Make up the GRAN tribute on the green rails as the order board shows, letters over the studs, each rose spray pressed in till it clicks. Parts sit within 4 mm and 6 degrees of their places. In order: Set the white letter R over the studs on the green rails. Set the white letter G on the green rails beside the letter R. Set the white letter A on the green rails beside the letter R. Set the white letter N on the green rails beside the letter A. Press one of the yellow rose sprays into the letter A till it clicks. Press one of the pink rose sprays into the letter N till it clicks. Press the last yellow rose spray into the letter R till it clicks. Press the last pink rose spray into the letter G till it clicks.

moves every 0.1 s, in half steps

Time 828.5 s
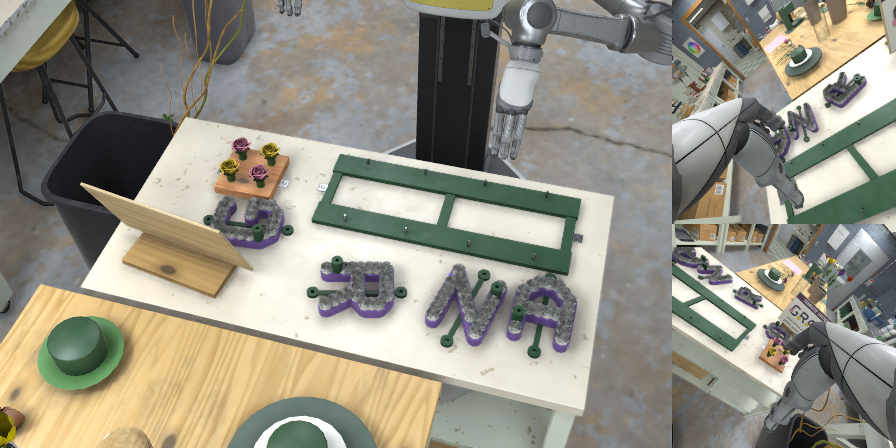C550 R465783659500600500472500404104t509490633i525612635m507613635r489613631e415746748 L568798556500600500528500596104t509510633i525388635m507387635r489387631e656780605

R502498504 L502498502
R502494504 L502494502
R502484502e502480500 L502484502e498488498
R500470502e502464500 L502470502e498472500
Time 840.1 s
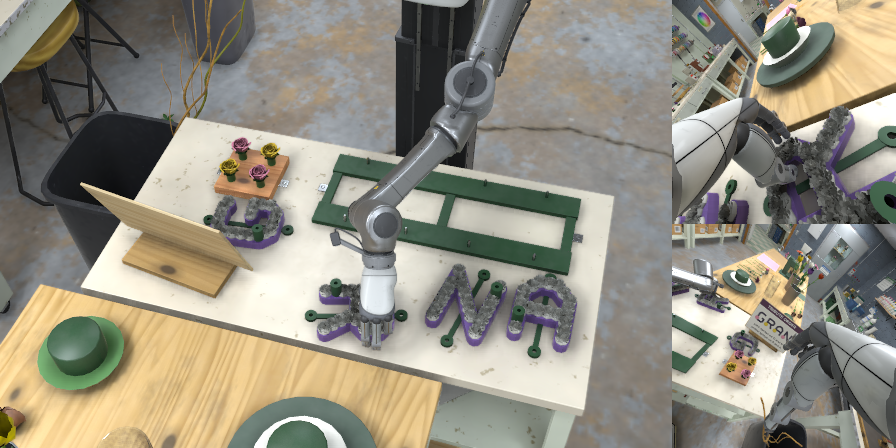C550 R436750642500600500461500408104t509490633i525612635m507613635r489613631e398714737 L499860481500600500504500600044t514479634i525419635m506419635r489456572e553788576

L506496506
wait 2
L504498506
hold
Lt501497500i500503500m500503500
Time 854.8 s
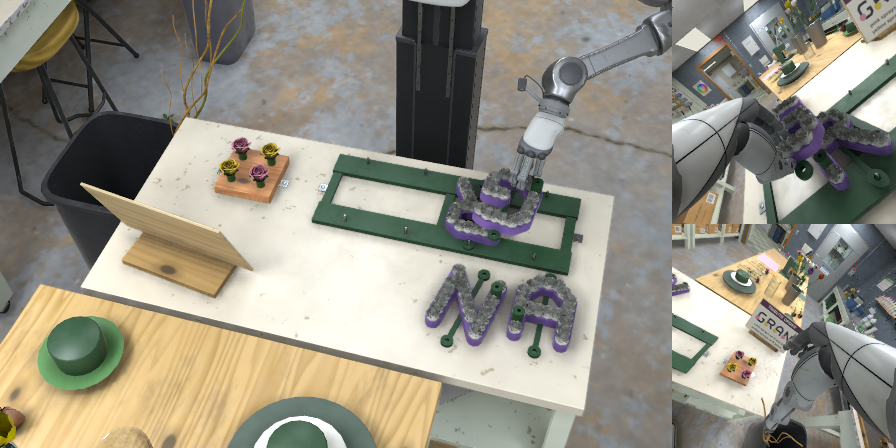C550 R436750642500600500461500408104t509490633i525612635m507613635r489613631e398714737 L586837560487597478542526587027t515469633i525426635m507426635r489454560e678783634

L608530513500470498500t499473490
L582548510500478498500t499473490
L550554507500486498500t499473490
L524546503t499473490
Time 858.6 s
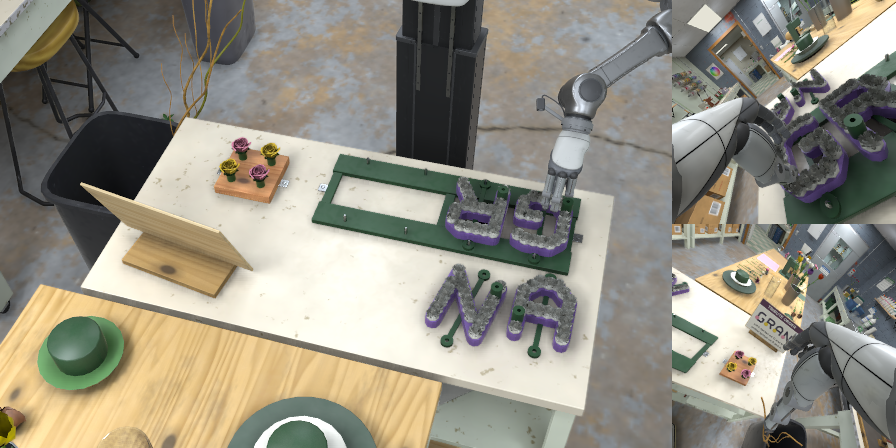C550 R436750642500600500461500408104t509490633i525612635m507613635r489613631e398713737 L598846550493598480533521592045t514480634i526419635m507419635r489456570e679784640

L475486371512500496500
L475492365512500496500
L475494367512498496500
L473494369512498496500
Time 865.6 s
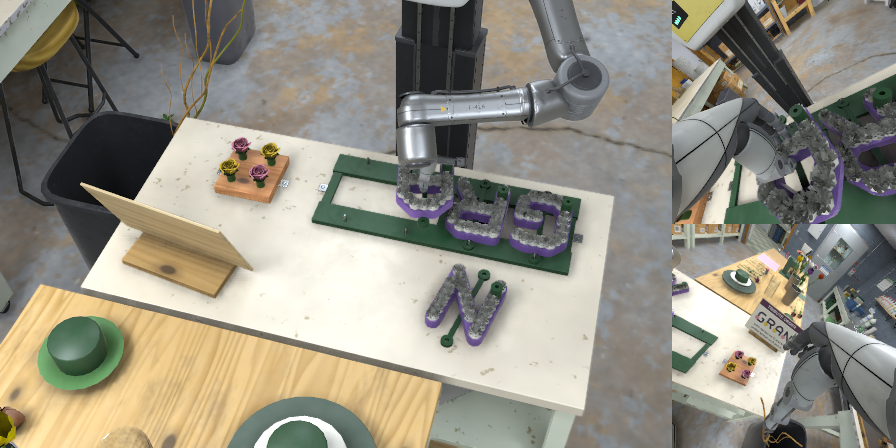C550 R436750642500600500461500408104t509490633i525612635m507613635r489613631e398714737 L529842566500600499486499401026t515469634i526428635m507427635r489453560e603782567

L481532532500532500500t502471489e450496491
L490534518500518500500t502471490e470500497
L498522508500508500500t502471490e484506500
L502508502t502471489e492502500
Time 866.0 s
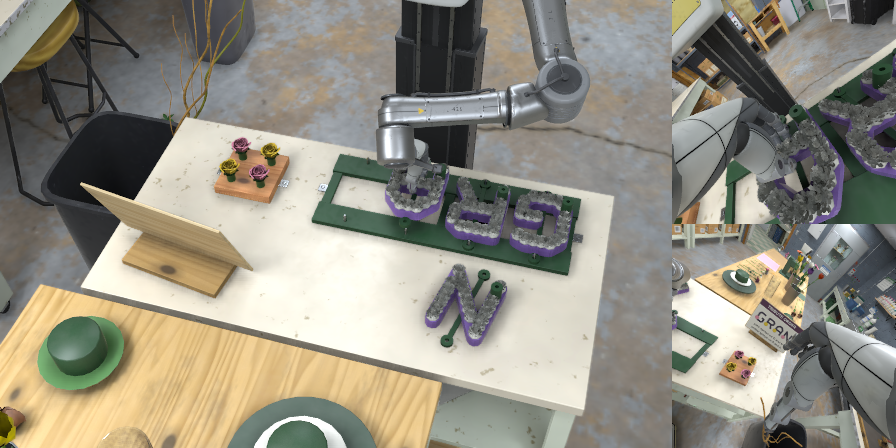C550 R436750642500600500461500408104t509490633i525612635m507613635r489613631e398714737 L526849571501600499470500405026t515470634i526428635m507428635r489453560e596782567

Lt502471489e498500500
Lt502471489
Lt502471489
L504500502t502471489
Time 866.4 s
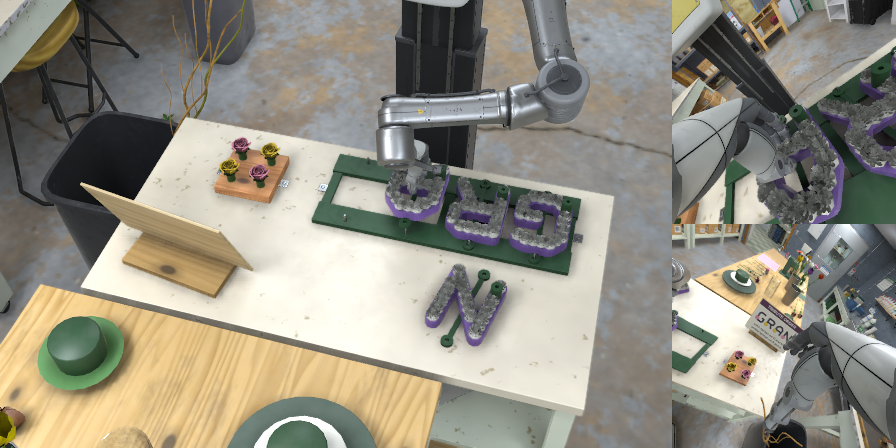C550 R436750642500600500461500408104t509490633i525612635m507613635r489613631e397714737 L526849570501600499470500405026t515470634i526428635m507428635r489453560e596782567

L504504502500498500500t502471489
L504508502t502471490
L502510502t502471490
L502512502t502471490
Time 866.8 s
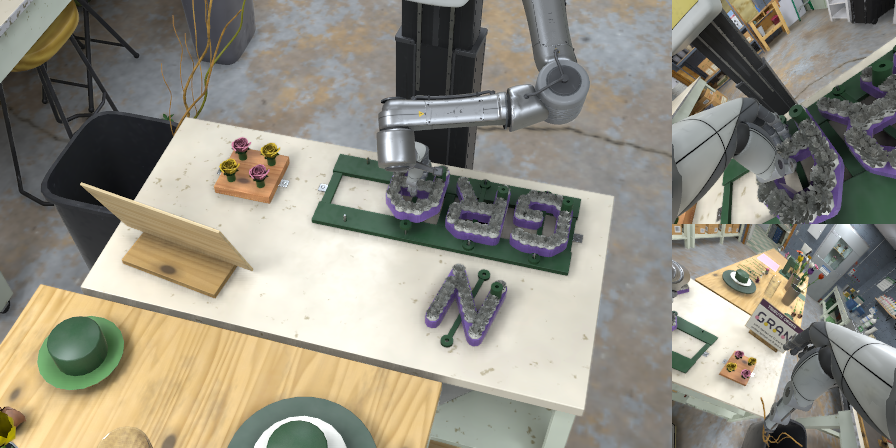C550 R436750642500600500461500408104t509490633i525612635m507613635r489613631e397714737 L526851571501600499470500404026t515470634i526428635m507428635r489453560e596783567

L502516502t502471489
L502518502t502471489
L502520502t502471489
L502516502t502471489
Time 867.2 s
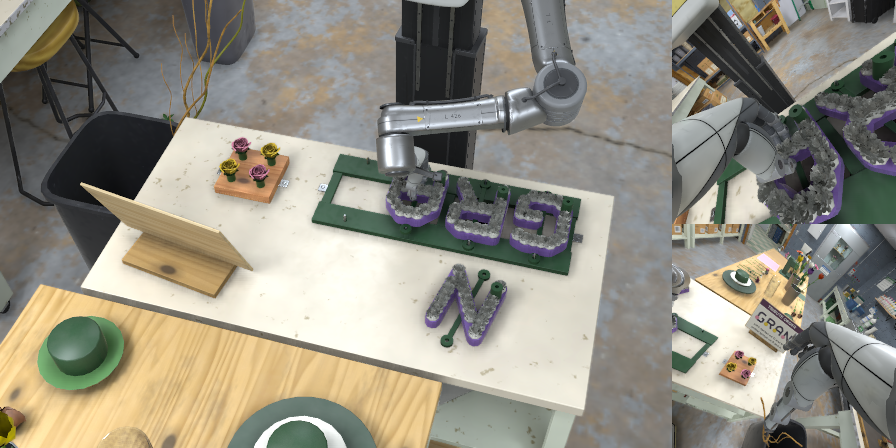C550 R436750642500600500461500408104t509490633i525612635m507613635r489613631e397714737 L526855571501600499470500404026t515470634i526428635m507428635r489453560e596785568

L504512502t502471490
Lt502471490
L502500502t502471490
Lt502471489
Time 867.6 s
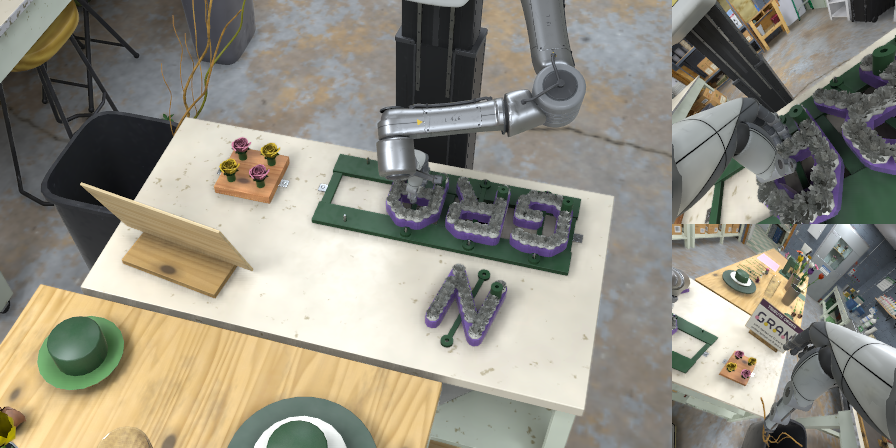C550 R436750642500600500461500408104t509490633i525612635m507613635r489613631e397714737 L526857571501600499470500404026t515470634i526428635m507428635r489453560e596786568

Lt502471489
Lt502471489
Lt502471490
Lt502471490
Lt502471490
Lt502471489
Lt502471489
Lt502471489
Lt502471490
Lt501485496i499508498m499507498
L504496502t500501500i500501500m500501500
L504494502i500499500m500499500
hold
L502496500t500499500i500499500m500499500
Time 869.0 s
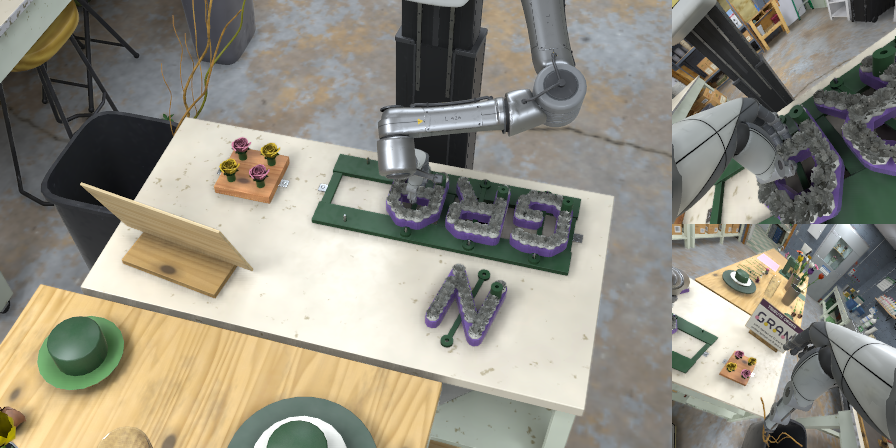C550 R436750642500600500461500408104t509490633i525612635m507613635r489613631e397714737 L526856571501600499470500404030t515472634i526426635m507426635r489453560e596786568

L502496500t500500499i500499500m500499500
L502488502t499504500i500495500m500495500
L502476502t499507500i500494500m500494500r500502505
L504464494500496502500t499506500
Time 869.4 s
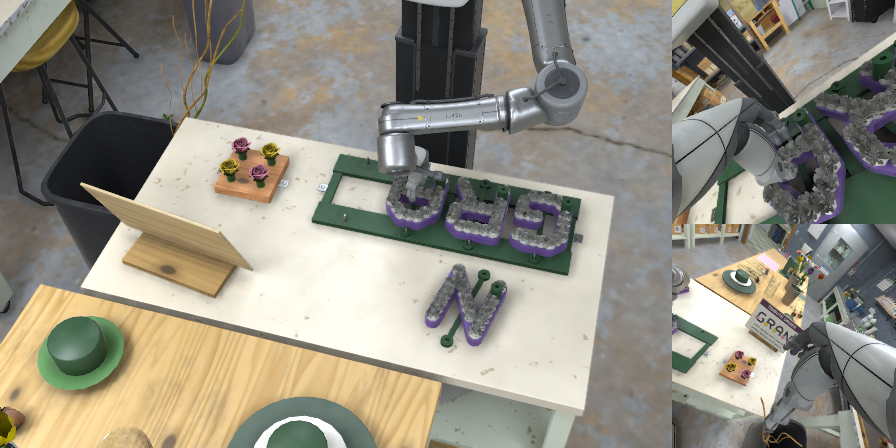C550 R436750642500600500461500408104t509490633i525612635m507613635r489613631e397714737 L526853571501600499471499404040t514477634i526421636m507421635r489455563e596785568

L505452478502488502500t500502500i500499500m500499500r500501506
L509454452502474504500r500501506
L512466420502458506500r500501505
L515482398500446510500r500501504
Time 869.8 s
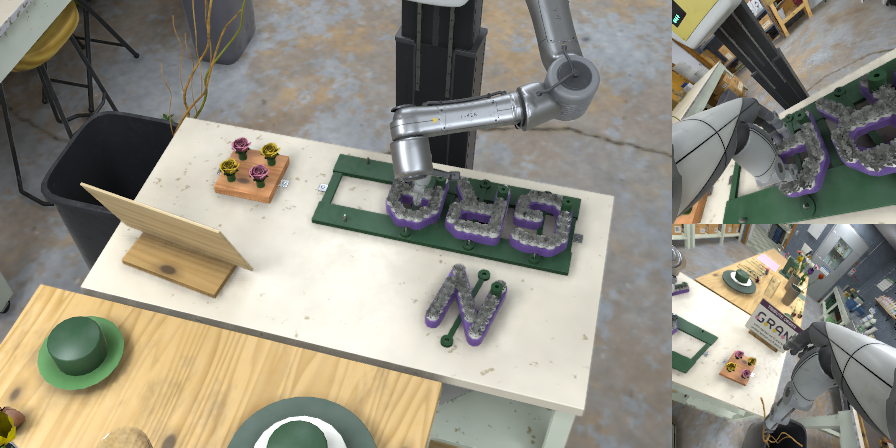C550 R436750642500600500461500408104t509490633i525612635m507613635r489613631e397714737 L527845558498600500493500400041t514478634i526421636m507421635r489456570e600780567

L515492388498442510500e520488499
L515498388498440510500e510490498
L515498386496440510500e504492498
L515498388494440510500e502496500
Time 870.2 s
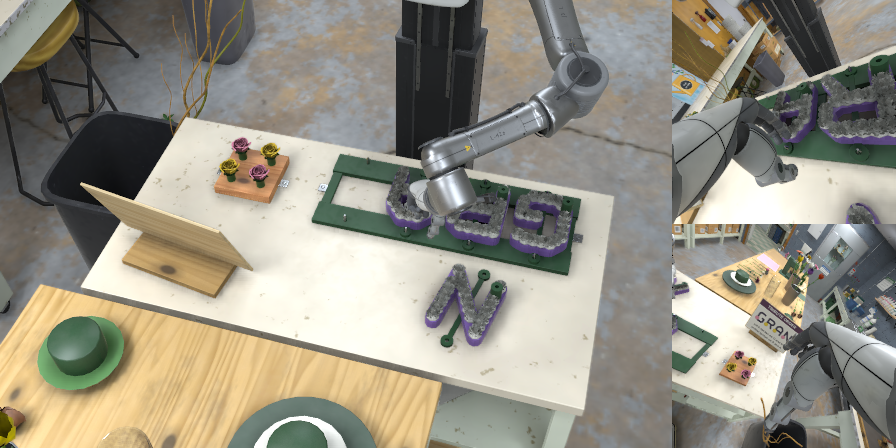C550 R436750642500600500461500408104t509490633i525612635m507613635r489613631e397714737 L530845534491600497536501407041t514478634i526421636m507421635r489456571e603778566

L515500388494440510500e494496498
L513500390492440510500
L513500390490440508500
L511502400490444506500
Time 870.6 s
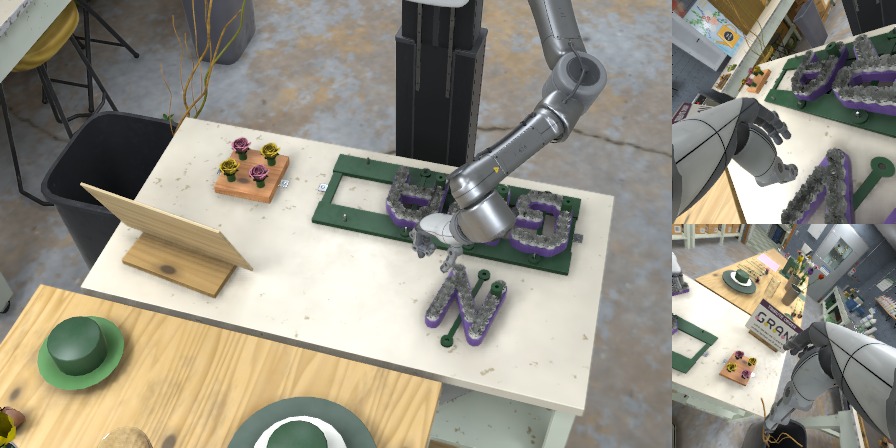C550 R436750642500600500461500408104t509490633i525612635m507613635r489613631e397714737 L532845510488599489571501430041t514478634i526421636m507421635r489456571e602777566

L510506412492452504500
L508512432492462504500
L505518456494474502500
L503518476496486500500
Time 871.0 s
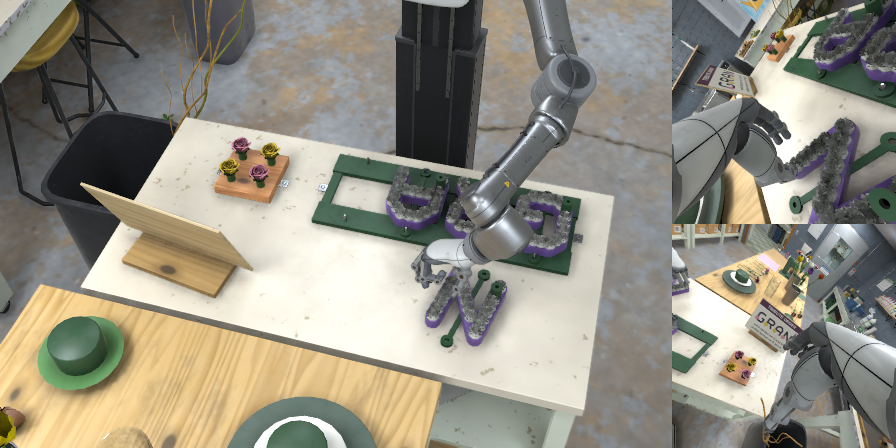C550 R436750642500600500461500408104t509490633i525612635m507613635r489613631e397714737 L534848497490598484586501449041t514478634i526421636m507421635r489456571e597778565

L500508492496494500500
hold
hold
hold
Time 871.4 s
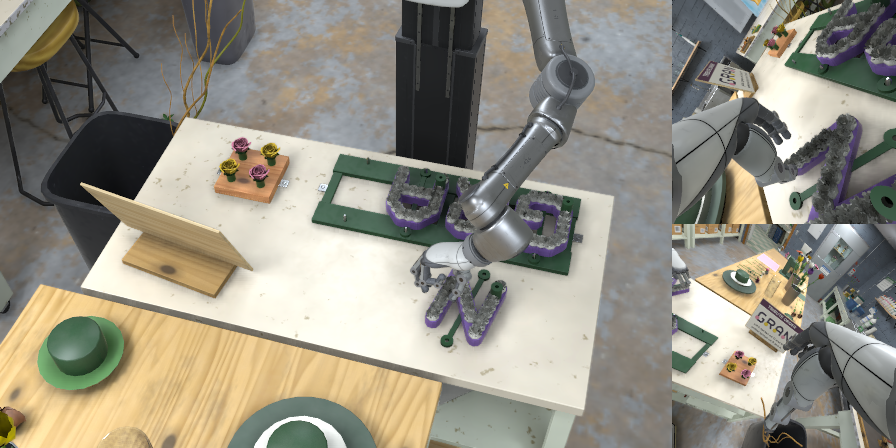C550 R436750642500600500461500408104t509490633i525612635m507613635r489613631e397714737 L534848496490598482587500451041t514478634i526421636m507421635r489456571e596779566

hold
L502514504
L502530504
L502540506
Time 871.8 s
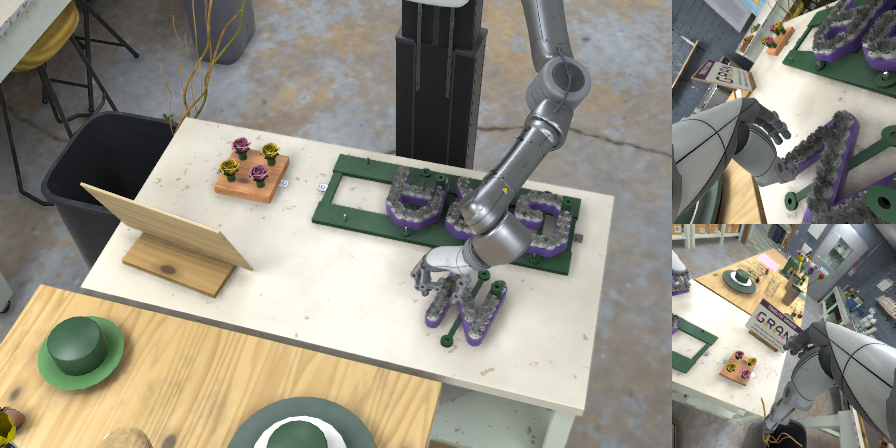C550 R436750642500600500461500408104t509490633i525612635m507613635r489613631e397714737 L534853496490598482587500451041t514478634i526421636m507421635r489456571e594780566

L500542504
L502538504
L500526504
L502512504
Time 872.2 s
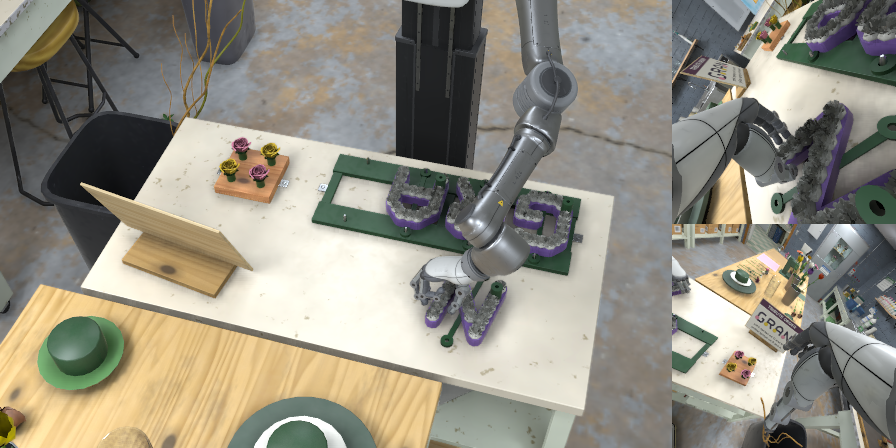C550 R436750642500600500461500408104t509490633i525612635m507613635r489613631e397714737 L534860496490598482587500451041t514478634i526421636m507421635r489456571e589783567

L502502504
hold
hold
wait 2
L502496506
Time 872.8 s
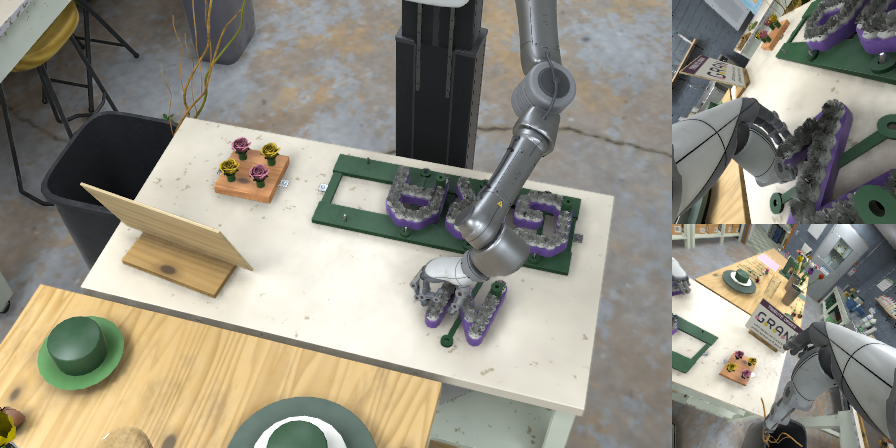C550 R436750642500600500461500408104t509490633i525612635m507613635r489613631e397714737 L534860496490598482587500451041t514478634i526421636m507421635r489456571e588783567

hold
hold
L502496506
hold
